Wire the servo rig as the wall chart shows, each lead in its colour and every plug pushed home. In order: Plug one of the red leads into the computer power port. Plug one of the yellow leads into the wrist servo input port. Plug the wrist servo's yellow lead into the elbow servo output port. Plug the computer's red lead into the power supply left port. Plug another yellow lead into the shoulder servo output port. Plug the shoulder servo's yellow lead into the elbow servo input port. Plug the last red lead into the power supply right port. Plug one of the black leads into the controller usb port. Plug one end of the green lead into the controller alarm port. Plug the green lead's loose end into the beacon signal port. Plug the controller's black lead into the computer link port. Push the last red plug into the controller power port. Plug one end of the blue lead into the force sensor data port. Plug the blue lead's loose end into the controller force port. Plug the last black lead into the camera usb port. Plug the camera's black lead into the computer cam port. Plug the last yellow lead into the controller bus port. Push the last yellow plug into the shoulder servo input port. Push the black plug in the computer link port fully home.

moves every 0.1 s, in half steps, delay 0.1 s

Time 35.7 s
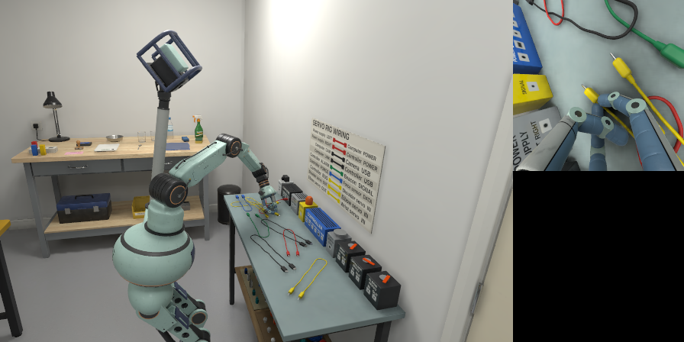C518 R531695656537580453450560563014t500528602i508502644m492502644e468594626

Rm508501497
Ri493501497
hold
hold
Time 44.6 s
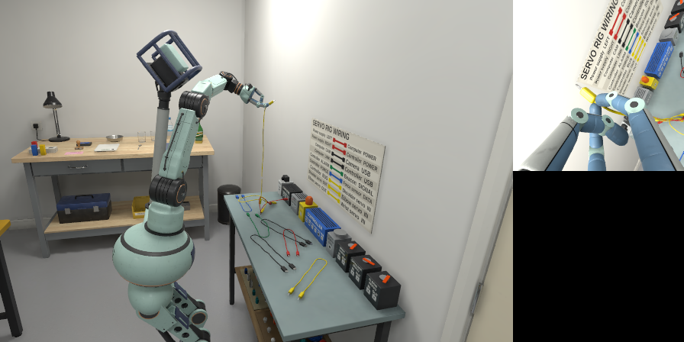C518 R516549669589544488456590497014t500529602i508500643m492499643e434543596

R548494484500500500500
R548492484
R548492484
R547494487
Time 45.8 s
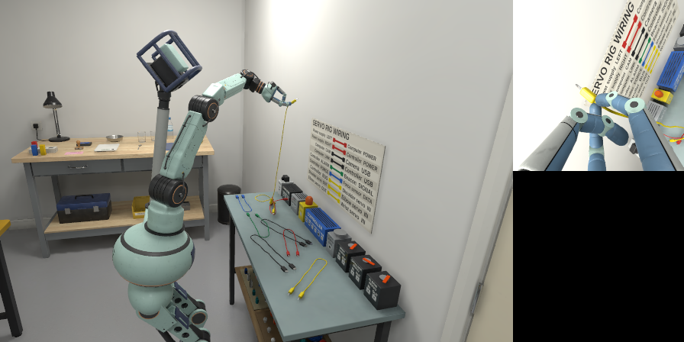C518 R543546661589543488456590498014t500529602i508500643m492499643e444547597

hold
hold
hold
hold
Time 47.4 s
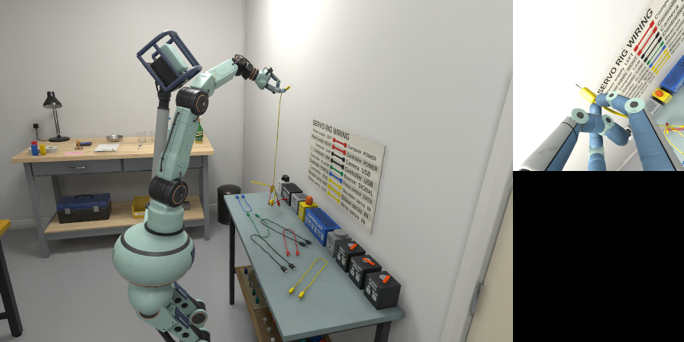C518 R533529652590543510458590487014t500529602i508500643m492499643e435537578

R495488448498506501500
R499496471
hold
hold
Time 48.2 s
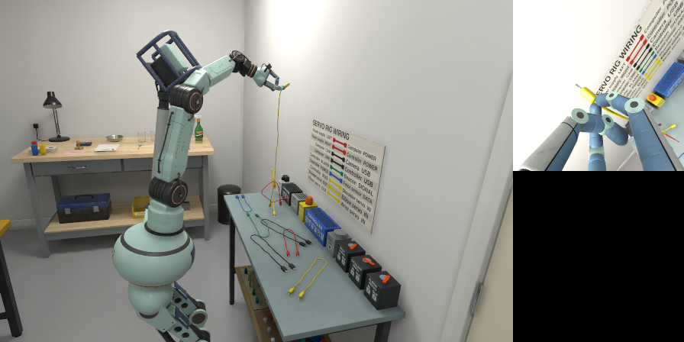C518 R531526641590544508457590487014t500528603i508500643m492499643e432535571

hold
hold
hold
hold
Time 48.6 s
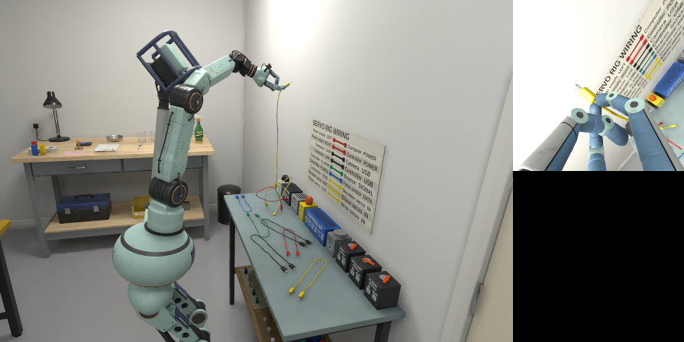C518 R531526642590544508457590487014t500529602i508500643m492499643e432535571

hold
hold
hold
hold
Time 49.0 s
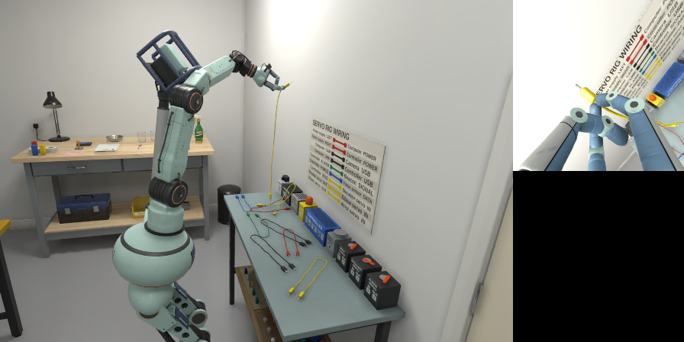C518 R531526642590544508457590487014t500529603i508500643m492499643e432535571

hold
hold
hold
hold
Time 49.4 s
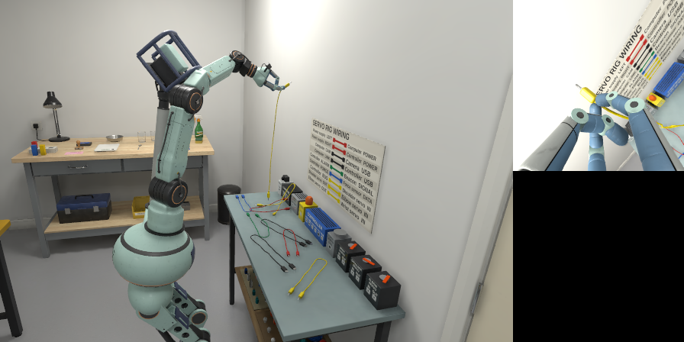C518 R531526642590544508457590487014t500529602i508500643m492499643e432535571

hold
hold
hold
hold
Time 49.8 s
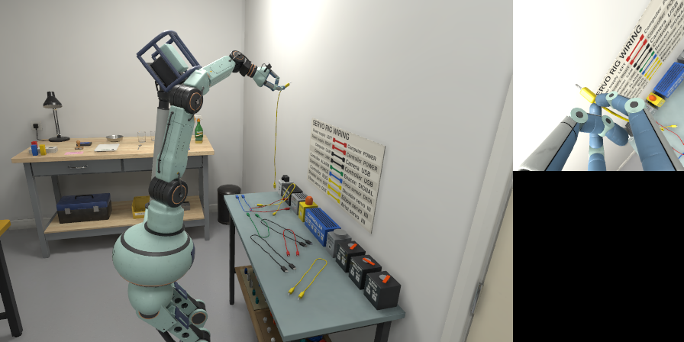C518 R531526642590544508457590487014t500529602i508500643m492499643e432535571

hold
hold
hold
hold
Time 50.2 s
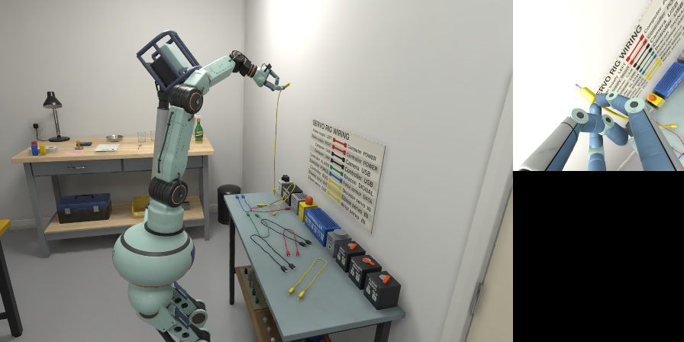C518 R531526642590544508457590487014t500528603i508500643m492499643e432535571

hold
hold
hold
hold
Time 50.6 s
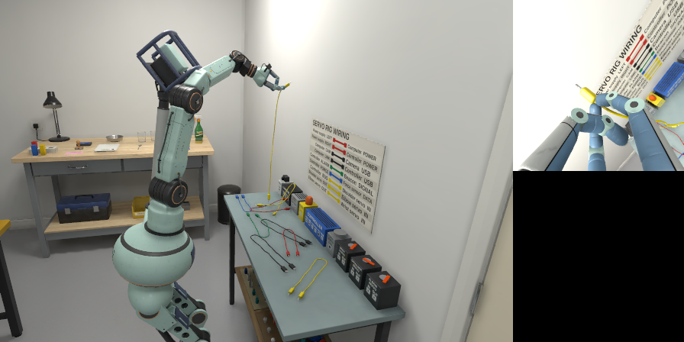C518 R531526642590544508457590487014t500529602i508500643m492499643e432535571

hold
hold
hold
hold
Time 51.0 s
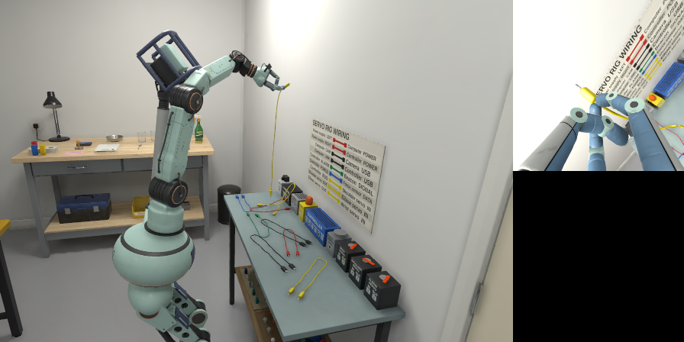C518 R531526642590544508457590487014t500529603i508500643m492499643e432535571

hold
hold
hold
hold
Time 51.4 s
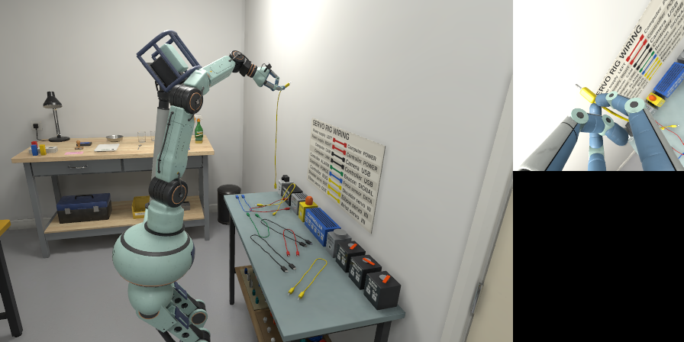C518 R531526642590544508457590487014t500529602i508500643m492499643e432535571

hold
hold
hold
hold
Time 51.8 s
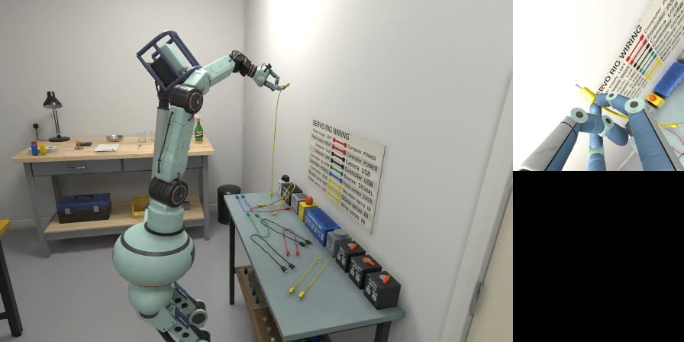C518 R531526642590544508457590487014t500529602i508500643m492499643e432535571

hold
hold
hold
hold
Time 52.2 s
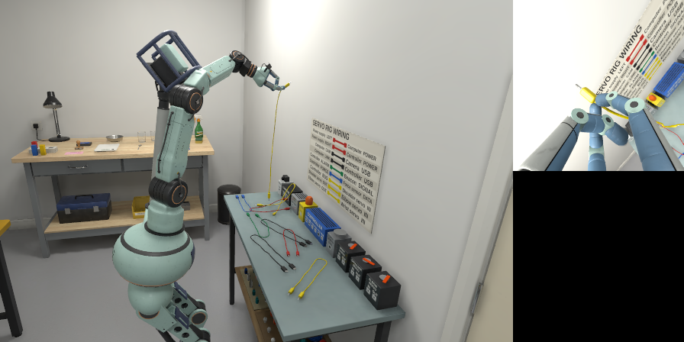C518 R531526642590544508457590487014t500528603i508500643m492499643e432535571

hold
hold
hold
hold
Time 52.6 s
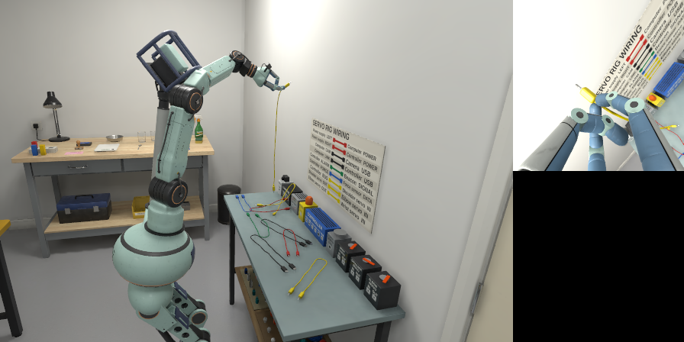C518 R531526642590544508457590487014t500529602i508500643m492499643e432535571

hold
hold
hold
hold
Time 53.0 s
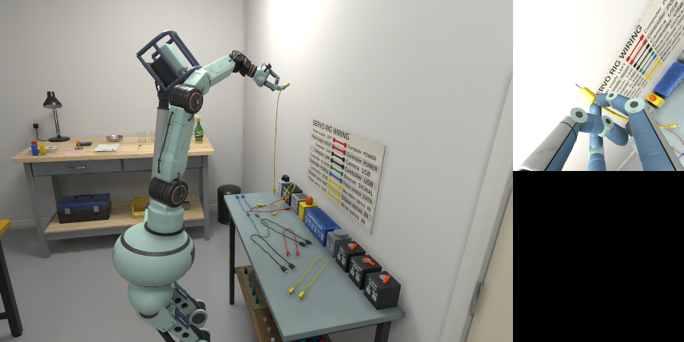C518 R531526642590544508457590487014t500529603i508500643m492499643e432535571

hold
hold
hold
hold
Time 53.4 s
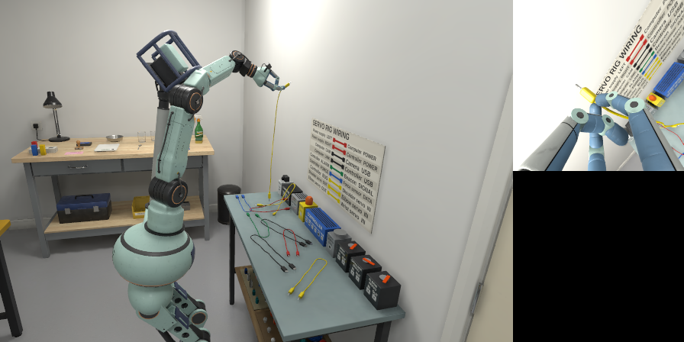C518 R531526642590544508457590487014t500529602i508500643m492499643e432535571

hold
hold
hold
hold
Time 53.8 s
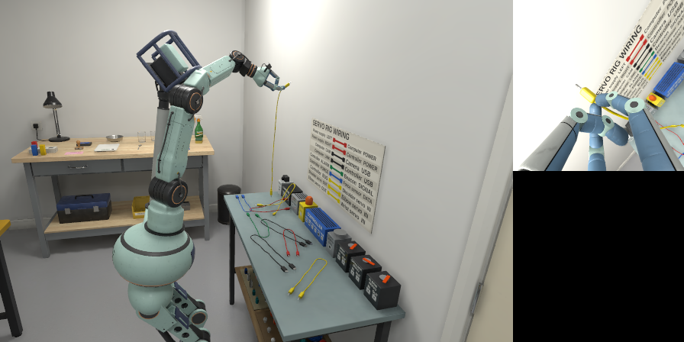C518 R531526642590544508457590487014t500529602i508500643m492499643e432535571

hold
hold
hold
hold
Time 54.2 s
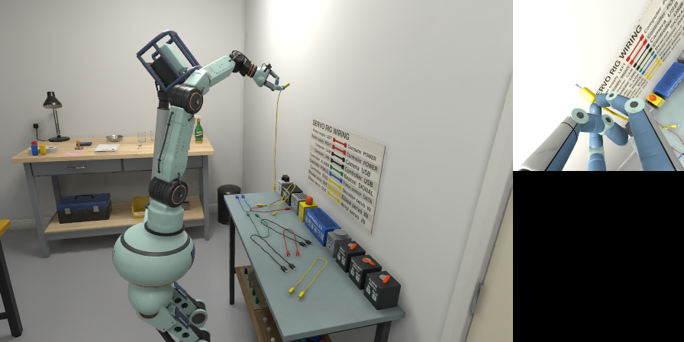C518 R531526642590544508457590487014t500528603i508500643m492499643e432535571

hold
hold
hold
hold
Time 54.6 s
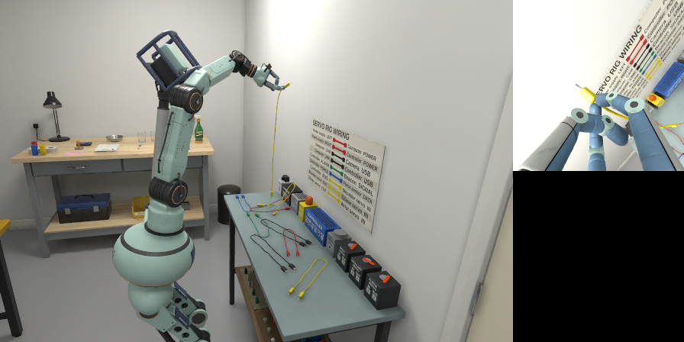C518 R531526642590544508457590487014t500529602i508500643m492499643e432535571

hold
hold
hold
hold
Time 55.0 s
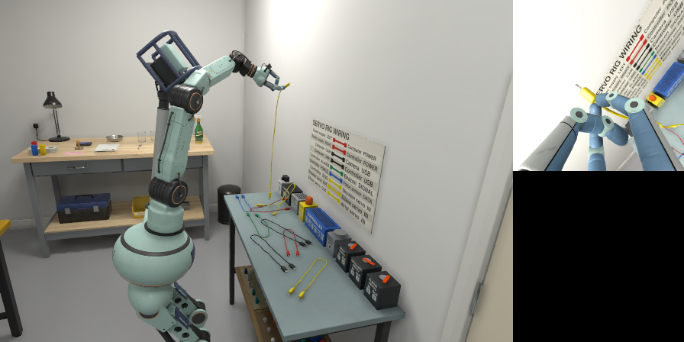C518 R531526642590544508457590487014t500529603i508500643m492499643e432535571

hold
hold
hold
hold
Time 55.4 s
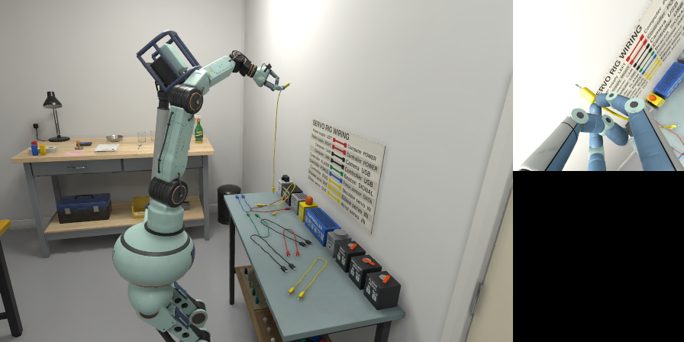C518 R531526642590544508457590487014t500529602i508500643m492499643e432535571

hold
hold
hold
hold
